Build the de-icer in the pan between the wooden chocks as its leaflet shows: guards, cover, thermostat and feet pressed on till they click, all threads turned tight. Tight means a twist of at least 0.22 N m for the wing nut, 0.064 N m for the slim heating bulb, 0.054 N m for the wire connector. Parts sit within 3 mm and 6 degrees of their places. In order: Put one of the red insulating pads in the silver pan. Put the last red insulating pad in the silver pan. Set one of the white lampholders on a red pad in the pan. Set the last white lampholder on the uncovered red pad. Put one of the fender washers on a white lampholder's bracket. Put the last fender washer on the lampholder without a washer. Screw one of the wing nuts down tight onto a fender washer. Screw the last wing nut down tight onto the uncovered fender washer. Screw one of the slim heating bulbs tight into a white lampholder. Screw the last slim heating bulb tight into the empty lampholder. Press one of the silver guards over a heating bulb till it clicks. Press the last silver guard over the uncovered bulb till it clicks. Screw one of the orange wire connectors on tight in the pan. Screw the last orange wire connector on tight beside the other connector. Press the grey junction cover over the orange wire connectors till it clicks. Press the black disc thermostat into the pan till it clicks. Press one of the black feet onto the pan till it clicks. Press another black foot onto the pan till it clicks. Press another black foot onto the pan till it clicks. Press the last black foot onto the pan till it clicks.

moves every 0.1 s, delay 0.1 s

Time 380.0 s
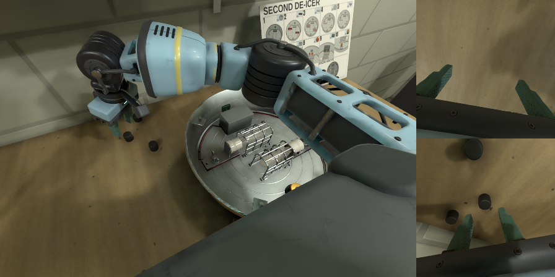C551 R438594333476597509466500406044e529545323 L382570237500600500590500543110e372526161 E474552

hold
hold
R501510499
R502520499
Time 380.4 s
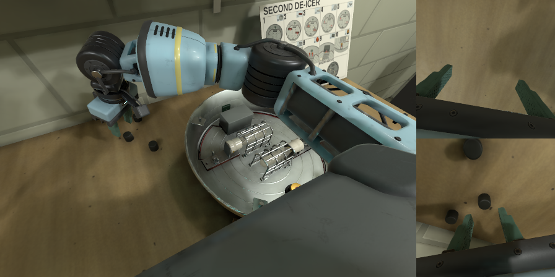C551 R438594333475596509466500406044e529545323 L382570237500600500590500543110e372526161 E474552

R501521499
R500517500
R500512500
R500508500
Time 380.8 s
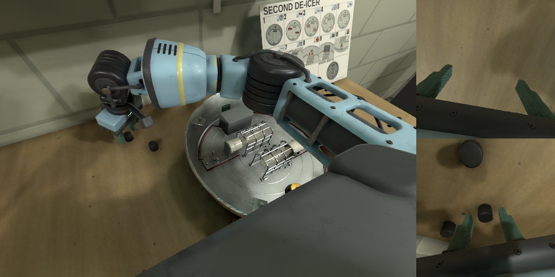C551 R438603333475597509466500406044e529549323 L382570237500600500590500543110e372526161 E474552

R500504500
R500502500499500500460
R500500500499500500460
R500500500500500500463
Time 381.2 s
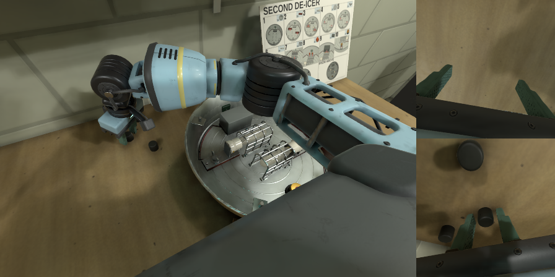C551 R438604333475597508466499406025e529551323 L382570237500600500590500543110e372526161 E474552

hold
hold
hold
R514486499
R528473499
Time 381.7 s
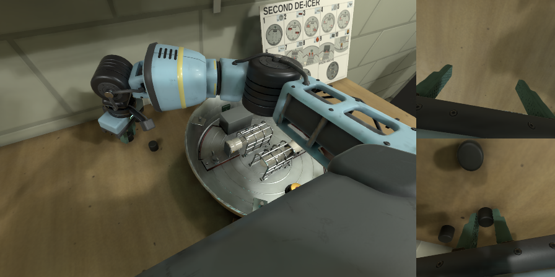C551 R438604333475597508466500406025e529550323 L382570237500600500590500543110e372526161 E474552

R539469499500499500500
R546471498
R548472497
R548472497500499499500
